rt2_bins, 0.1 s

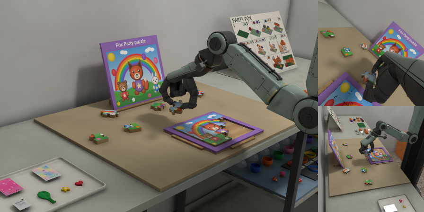R 510 -135 71, 1 0 -100, 97 -26 1, 21, tips 22 28 129, 23 83 131, 8 54 76, -13 52 67. Base. Camera 105 1200 585, 31 -88 -35, -93 -35 6

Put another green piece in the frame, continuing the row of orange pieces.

0 128 128 128 128 128 128 242 128 128 128 128 128 128 128 128 128 128 128 128 125 128 130
